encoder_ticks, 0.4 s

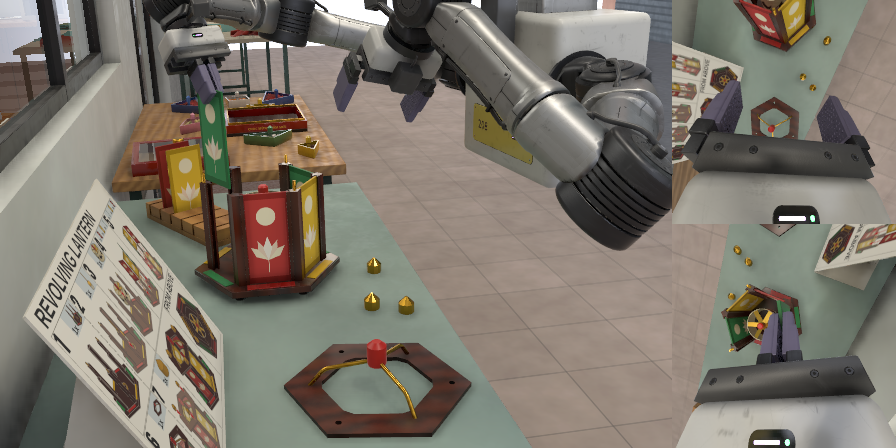R joints 106 21 -92 67 -46 83 -62, 594 -37 344, -19 54 -82, 94 34 0, 3. L joints 80 57 -44 128 -74 87 -19, 402 194 350, 23 -54 -81, -97 -4 -24, 94. Torso joints 225. Base. Camera 768 1149 548, -28 -90 -35, -95 31 -3
3258,2291,1004,2811,1519,2997,1340,3,2953,2697,1552,3500,1209,3041,1834,94,225,0,0,2048

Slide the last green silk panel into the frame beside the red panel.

3249,2295,1002,2821,1513,2987,1338,0,2953,2696,1552,3500,1209,3041,1835,94,225,0,0,2048
